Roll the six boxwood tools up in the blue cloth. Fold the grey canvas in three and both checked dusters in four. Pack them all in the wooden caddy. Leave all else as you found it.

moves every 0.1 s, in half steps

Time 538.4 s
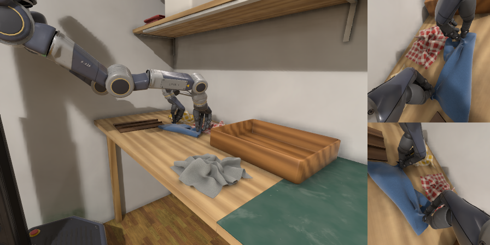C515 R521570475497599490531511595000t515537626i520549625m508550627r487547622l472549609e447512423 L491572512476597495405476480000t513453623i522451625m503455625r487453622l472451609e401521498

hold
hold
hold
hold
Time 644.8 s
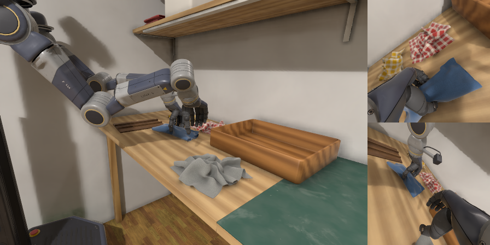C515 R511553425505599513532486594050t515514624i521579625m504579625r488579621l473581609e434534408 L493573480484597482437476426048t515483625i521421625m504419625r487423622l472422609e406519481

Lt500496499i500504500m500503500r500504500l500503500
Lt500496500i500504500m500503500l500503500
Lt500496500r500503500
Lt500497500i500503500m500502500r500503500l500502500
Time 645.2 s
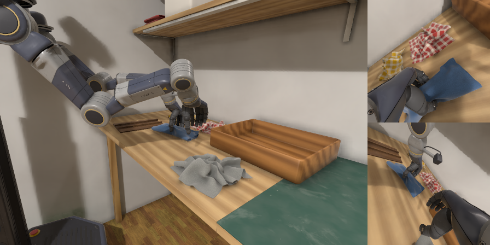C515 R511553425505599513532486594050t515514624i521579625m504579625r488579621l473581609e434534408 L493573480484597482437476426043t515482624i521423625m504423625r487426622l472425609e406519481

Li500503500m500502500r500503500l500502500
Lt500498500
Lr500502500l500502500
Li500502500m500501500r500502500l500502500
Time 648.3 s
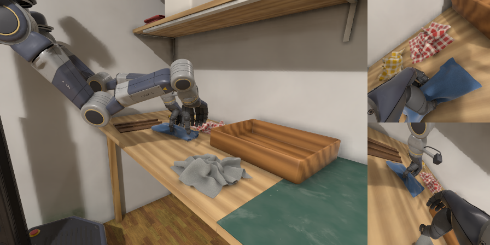C515 R511553425505599513532486594050t515514624i521579625m504579625r488579621l473581609e434534408 L493573480484597482437476426039t515480624i521426625m504426625r487432622l473430609e406519481

hold
hold
Li500501500
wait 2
L499496502
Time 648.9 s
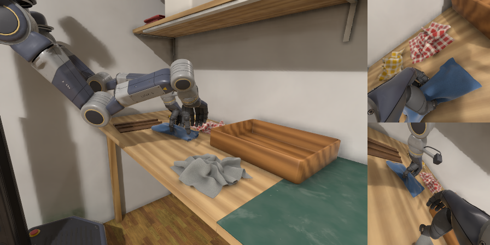C515 R511553425505599513532486594050t515514624i521579625m504579625r488579621l473581609e434534408 L493573480484597482437476426039t515480624i521427626m504426625r487432622l473430609e406519481

L502494505501500498500t501500500r500498500l500498500
L504490506504500495500t500505500i500494500m500494500r500491500l499490500
L502486505508500493500t500503500i500496500m500496500r500491500l500491500
L499484506511500492500t500509500i500490500m500491500r500488500l501489500
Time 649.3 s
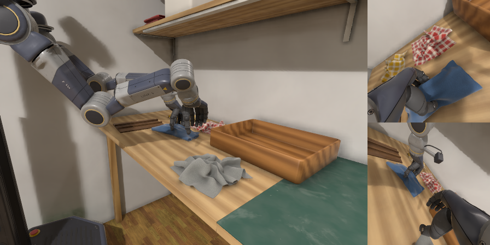C515 R511553425505599513532486594050t515514624i521579625m504579625r488579621l473581609e434534408 L495571481488598486436482426046t515483624i521422626m504422625r487424622l472422609e406519482

L501482507512500490500t500503500i500497500m500498500r500495500l500495500
L501482507513500486500t500506500i500495500m500495500r500494500l500494500e493510510
L503482508517500484500t500503500
L504484511523498480500
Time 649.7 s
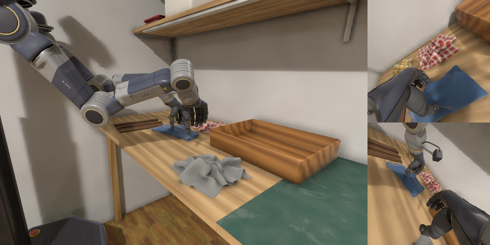C515 R511553425505599513532486594050t515514624i521579625m504579625r488579621l473581609e434534408 L496568483497600496435495424057t515489624i521417626m504417625r487417622l472415609e403522483

L508484511526500479500r500498500l500499500
L509488513527500477500
L509490513527500477500
L509496513523500480500
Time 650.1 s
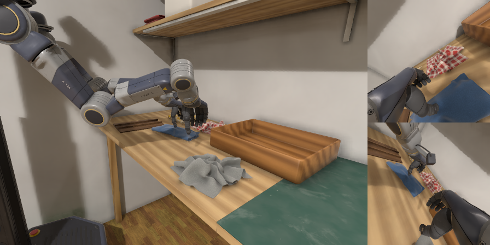C515 R511553425505599513532486594050t515514624i521579625m504579625r488579621l473581609e434534408 L499565486513598516436521426059t515490624i521417626m504416625r487415622l472414609e400526484

L511498514518500482500
L510504516515500487500
L510508516512500490500
L509510513508500493500
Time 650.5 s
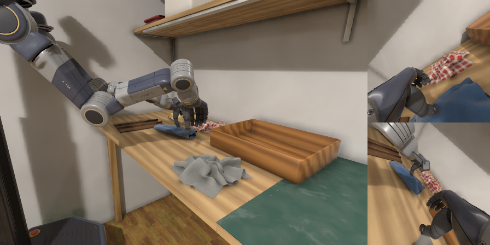C515 R511553425505599513532486594050t515514624i521579625m504579625r488579621l473581609e434534408 L502566490523593527439536429059t515490624i521417626m504416625r487415622l472414609e399526484

L505516512507500495500
L503518508505500494500
L501520507504500497500t501502500
L497516505t501504500
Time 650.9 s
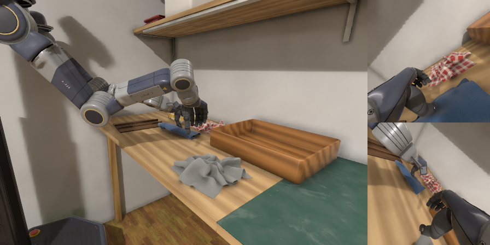C515 R510553425505599513532486594050t515514624i521579625m504579625r488579621l473581609e434534408 L504568491526591531440541431054t514486624i521417626m504416625r487415622l472414609e400526483

L496512505t501506500
Lt501507501
Lt501508501
Lt501508501
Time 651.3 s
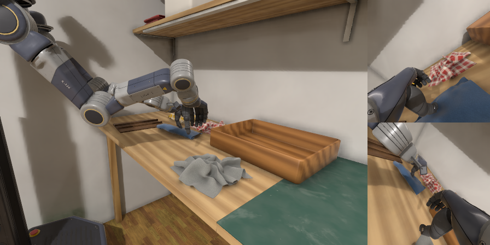C515 R511553425505599513532486594050t515514624i521579625m504579625r488579621l473581609e434534408 L504568491527591531440541431056t515488625i521417626m504416625r487415622l472414609e400526483

Lt501508500
hold
Lt501506500
Lt501506500
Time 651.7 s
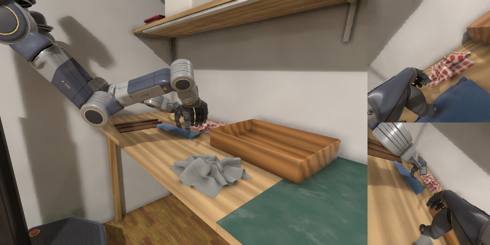C515 R511553425505599513532486594050t515514624i521579625m504579625r488579621l473581609e434534408 L504568492526591531440541431059t515491625i521417626m504416625r487415622l472414609e400526483

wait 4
Lt501505499
hold
L495506502
L495500502t501505500
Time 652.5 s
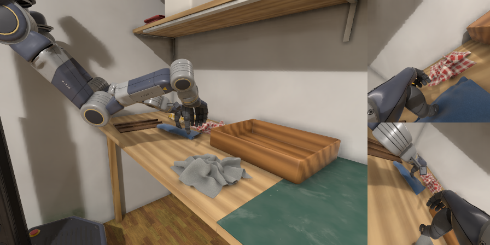C515 R511553425505599513532486594050t515514624i521579625m504579625r488579621l473581609e434534408 L504568492526591531440541431060t515491624i521417626m504416625r487415622l472414609e400526484

L495492502
L495484502
L496476500t500501501
L497474501t499497501
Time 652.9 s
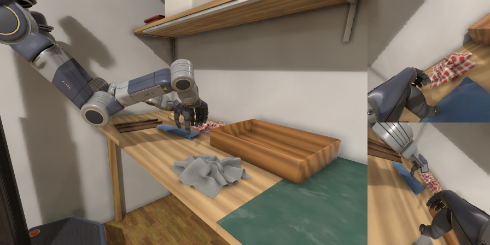C515 R511553425505599513532486594050t515514624i521579625m504579625r488579621l473581609e434534408 L504565492526591531440541431064t516495624i521417626m504416625r487415622l472414609e399526484

L497476501t499495500
L497478501
L496482503t500496500i500501500m500502500r500502500l500501500
L493484505498502499500i500503500
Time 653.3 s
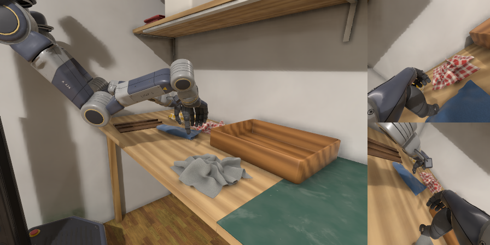C515 R511553425505599513532486594050t515514624i521579625m504579625r488579621l473581609e434534408 L504561492526591531440541431059t515490624i521417626m504416625r487416622l472414610e400526485

L487486509497504501500t500499500i500501500m500501500r500501500l500500499
L478488518496508503500t500499500l500501500
L471488524496512505500
L465490530495514506500
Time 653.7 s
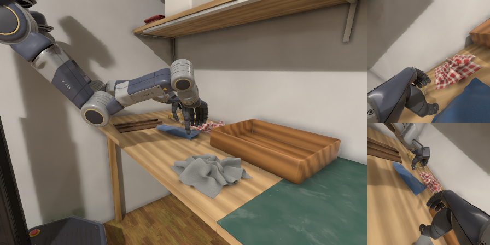C515 R511553425505599513532486594050t515514624i521579625m504579625r488579621l473581609e434534408 L501559494526592528437538433056t515489624i521418626m504418625r487417622l472415609e394530489

L462488533492514507500
L457490537491516509500
L455490538493518510500
L454490540493518510500
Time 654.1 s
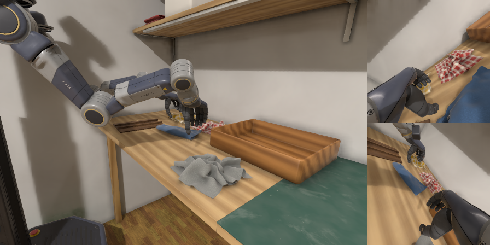C515 R511553425505599513532486594050t515514624i521579625m504579625r488579621l473581609e434534408 L491556503523596519425529440056t515489624i521418626m504417625r487417622l472416609e385536495

L454492540493518510500e464514529
L455492538493518510500
L458492535493518510500
L463494531493516510500
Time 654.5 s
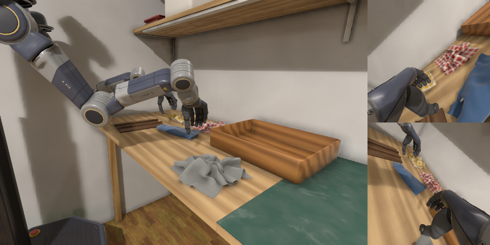C515 R511553425505599513532486594050t515514624i521579625m504579625r488579621l473581609e434534408 L483555510518598512417522449056t515489624i521418626m504417625r487417622l472416609e377539500

L467494526496514509500
L473496523497510507500
L481496515497506505500
L489496508499504502500
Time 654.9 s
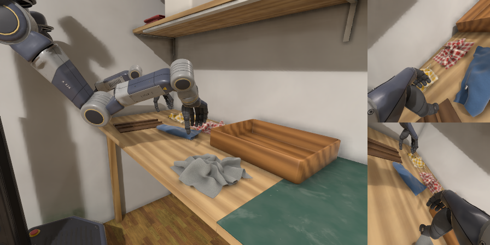C515 R511553425505599513532486594050t515514624i521579625m504579625r488579621l473581609e434534408 L476554515513599507411515456056t515489624i521418626m504417625r487417622l472416609e374540503

hold
L498500499
hold
hold
R488498492499500502500
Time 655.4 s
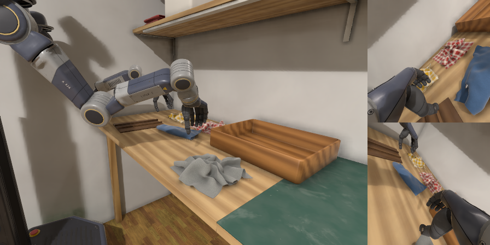C515 R511553425505599513532486594050t515514624i521579625m504579625r488579621l473581609e434534408 L476554516513599506411514457056t515489624i521418626m504417625r487417622l472416609e374540503

R478498485
R472498480498500499500
R467498477497500501500
R465498476497500501500
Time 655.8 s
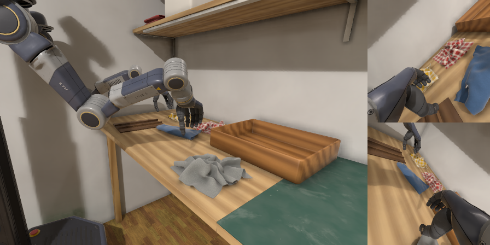C515 R505553421504599512532488594050t515514624i521579625m504579625r488579621l473581609e431536407 L476554516513599506411514457056t515489624i521418626m504417625r487417622l472416609e374540503

R467500477497500501500
R473500482
R479498488499500502500e494504504
R488500492
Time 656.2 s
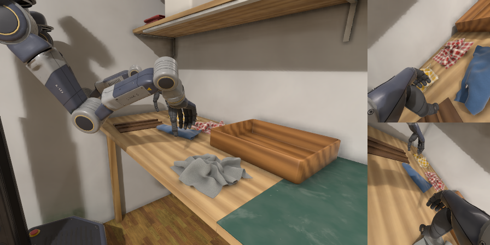C515 R499553417504599510532489594050t515514624i521579625m504579625r488579621l473581609e428539406 L476554516513599506411514457056t515489624i521418626m504417625r487417622l472416609e374540503

R495498497
hold
hold
R498502517498502499500t500496500i500504500m500504500r500504500l500504500 L496502503502506496500
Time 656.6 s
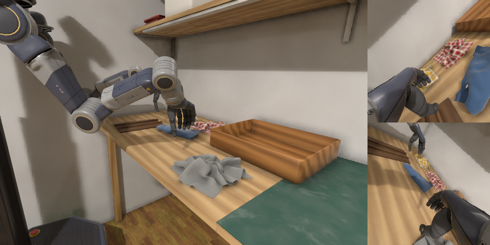C515 R499553417503599510533489594050t515514624i521579625m504579625r488580621l473582609e428539406 L476554516513599507411515458056t515489624i521418626m504417625r487417622l472416609e374540503

R500506538497506501500t500488500i500512500m500512500r500513500l500512499 L495504506504514495500
R498508550497508501500t500480500i500520500m500520500r500517500l499517496 L492504507507520495500
R499508557497510501500t500481499i500516500m500519500r500518500l499515495 L492506507506522492500
R498510564497510501500i500509500r500513500 L491508509507526490500
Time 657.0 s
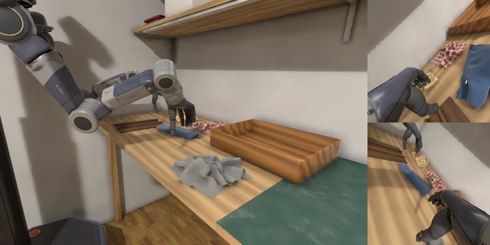C515 R499555429503600508539492592091t515494624i521599626m504600625r488599622l472599605e424540409 L475556517519598509406521473056t515489624i521418626m504417625r487417622l472416609e369542503

R498512568497510501500i500505500r500507500 L490508511508528488500
R500512573497512501500t500498500 L490510511506528487500
R500512578497512501500 L490510511506530487500
R499512580497512501500 L491510514506532487500
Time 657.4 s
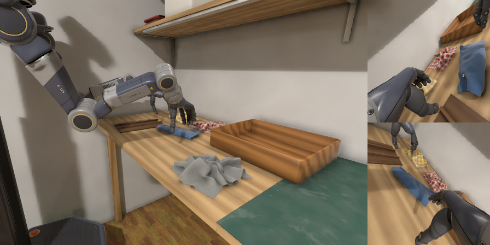C515 R499558445502600505547495588096t515491624i521603625m504602625r488603622l472602604e420540413 L474558520530595508405530496056t515489624i521418626m504417625r487417622l472416609e363544503

R500512578496512500500 L491510514504530487500
R498512577496512500500e490490529 L489510513504530487500
R499512575497512501500e492488530 L490508511504530487500
R499512571499512502500e497486525 L492508512502528487500
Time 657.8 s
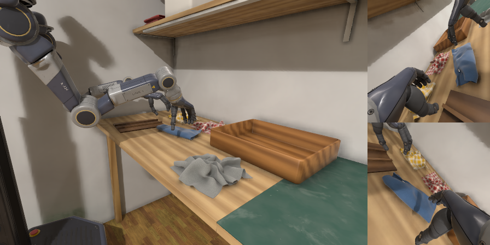C515 R500561462501600502555498584096t515491624i521603625m504602625r488603622l472602604e418538419 L472560523541591503410540518056t515489624i521418626m504417625r487417622l472416609e358544504

R500510564497510501500e499486524 L492508512502526487500
R499508557498508499500 L493506510501522489500
R498508550500508500500 L495506506500520491500
R499506539499506502500 L495504506500516491500
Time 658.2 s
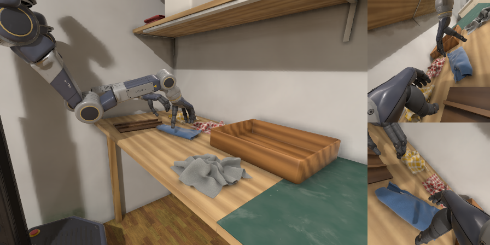C515 R500563473500600500560500580096t515491624i521603625m504602625r488603622l472602604e418535423 L471562525547588497417546531056t515489624i521418626m504417625r487417622l472416609e358543507

R499504529499504502500 L496502505499512493500
R499502515500504500500 L497500501499508497500
R498500504
hold
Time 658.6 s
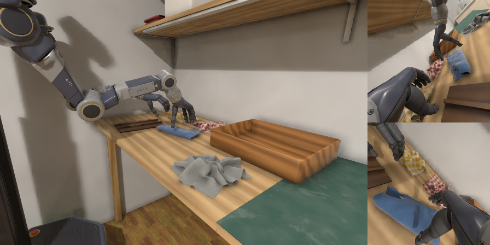C515 R500564478499600500562501579096t515491624i521603625m504602625r488603622l472602604e419534425 L471562525549587493420548536056t515489624i521418626m504417625r487417622l472416609e358543508

hold
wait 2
L500498496
R500500496
hold
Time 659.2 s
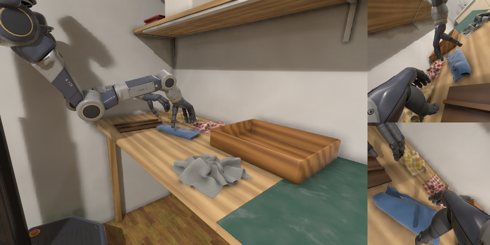C515 R500564477499600500562501579096t515491624i521603625m504602625r488603622l472602604e419534425 L471562525549587493420548536056t515489624i521418626m504417625r487417622l472416609e358543508

R499498497
hold
hold
R498498499 B500499500
R497498501 L498500499 B500498501
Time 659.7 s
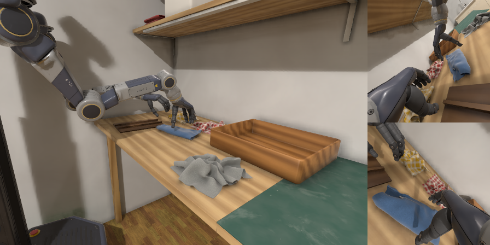C515 R500564477499600500562501579096t515491624i521603625m504602625r488603622l472602604e419534425 L471562525549587493420548536056t515489624i521418626m504417625r487417622l472416609e358543508

R496498500 L497500501 B501496502
R494500499 L496498503 B501495503
R494500499500502500500 L496498503501502498500 B501493504
R493500501 L494498504 B502492505
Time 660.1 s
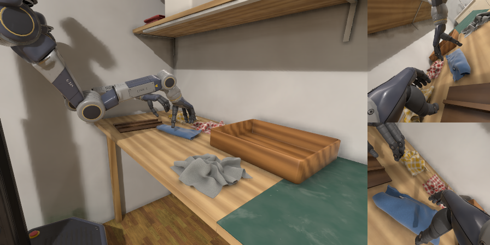C515 R500564477500600500562501579096t515491624i521603625m504602625r488603622l472602604e419534423 L471562525550586493420549536056t515489624i521418626m504417625r487417622l472416609e359543506

R490498502500502500500 L494498504500502500500 B502491506
R490500502500504500500 L496498505 B502490506
R488500503 L494498508500504500500 B503488506
R488498503500502500500 L492498507 B503487507
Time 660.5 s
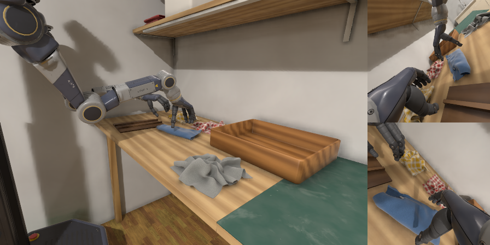C515 R500564478500600500562501579096t515491624i521603625m504602625r488603622l472602604e421535421 L471562525550586493421549536056t515489624i521418626m504417625r487417622l472416609e360542504

R489498504500502500500 L494498508500502500500 B503486508
R487498505500504500500 L492498507502504501500 B503486508
R487498505 L492498507 B503485508
R487500505500504500500 L492498507500504500500 B503485509
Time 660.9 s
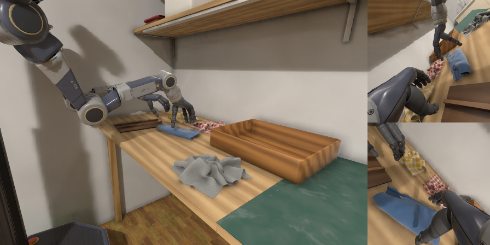C515 R500564478500600499561501579096t515491624i521603625m504602625r488603622l472602604e423536418 L471562525550587494420548536056t515489624i521418626m504417625r487417622l472416609e362542500

R485498504 L492498507 B503485509
R485498504500504500500 L491498509500504500500 B503484509
R484500506500504500500 L491498509500504500500 B503484509
R487500505500504500500 L491498509500504500500 B504484509
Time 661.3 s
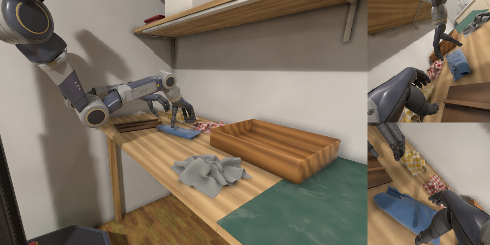C515 R499564478500600499562501579096t515491624i521603625m504602625r488603622l472602604e425537414 L471562525550587493420549536056t515489624i521418626m504417625r487417622l472416609e365541497

R487498505 L491498509500504500500 B504484509
R486498506502504501500 L493500510 B503485509
R487498505 L494498508500502500500 B503485508
R488498503501504498500 L492496507500504500500 B503486508
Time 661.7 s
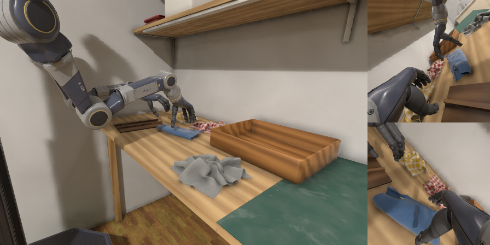C515 R500564478500600500562500579096t515491624i521603625m504602625r488603622l472602604e428537410 L471562526550586493420549536056t515489624i521418626m504417625r487417622l472416609e367540493

R488500503 L493498505e497492514 B502487508
R488500503500502500500 L493500505500502500500 B502488507
R488498503500502500500 L493498505500502500500 B502488506
R490498502500502500500 L496498505500504500500 B502490506
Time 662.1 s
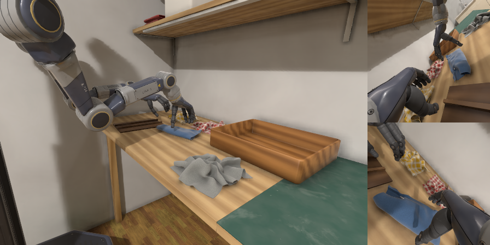C515 R499564478500600500562500579096t515491624i521603625m504602625r488603622l472602604e430538407 L471562525550587493420549536056t515489624i521418626m504417625r487417622l472416609e369539491

R493498501500502500500 L496498505 B502491505
R492498503500502500500 L494498504 B502492504
B502494504
R496498500 L498498499500502500500 B501495503
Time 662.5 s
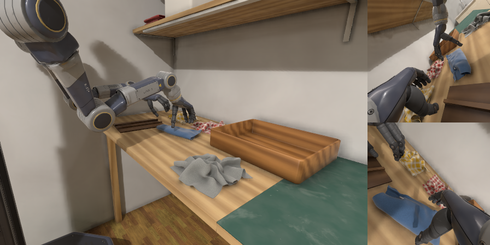C515 R500564478500600500561500579096t515491624i521603625m504602625r488603622l472602604e432538405 L471562525550587493420549536056t515489624i521418626m504417625r487417622l472416609e370538490

R496498500500502500500 L497498501
B500498501
R498500499500500500500
hold
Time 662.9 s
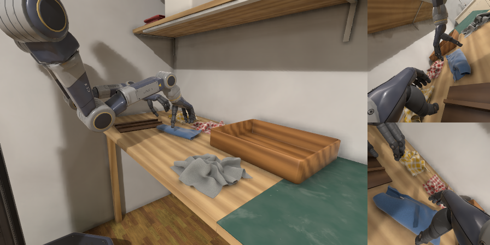C515 R500564478500600500562500579096t515491624i521603625m504602625r488603622l472602604e433538405 L471562525550587493420549536056t515489624i521418626m504417625r487417622l472416609e371538489

hold
hold
hold
R504496497499498502500t500509500i500492500m500492500r500493500l501495503 L503498490502492505500t500493500i500507500m500508500r500508500l500506500
R511494496496498503500t500514500i500487500m500488500r500488500l501491504 L506496483502484510500t500488500i500512500m500512500r500512500l500511500
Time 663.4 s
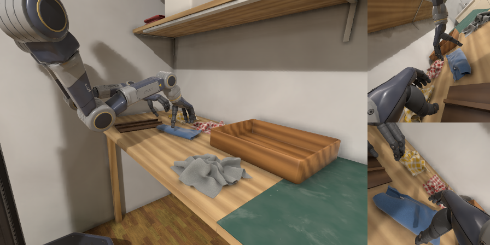C515 R500564478500600499561501579096t515491624i521602625m504602625r488603622l472602604e433538405 L471562525549587493420548535056t515489625i521418626m504418625r487417622l472416610e370539489

R515494496496496505500t500513500i500489500m500488500r500488500 L508494475500478513500i500512500m500512500r500512500l500510500
R517494497494496504500t500512500i500489500m500488500r500489500l500493503 L509494473501474516500t500491500i500506500m500505500r500506500l500504500
R519492498494496504500t500513500i500488500m500488500r500488500l500489502 L511494472500470518500t500497500i500504500m500504500r500504500l500504500
R519492498493494505500t500513500i500489500m500488500r500488500l500484501 L512494470498468517500t500497500
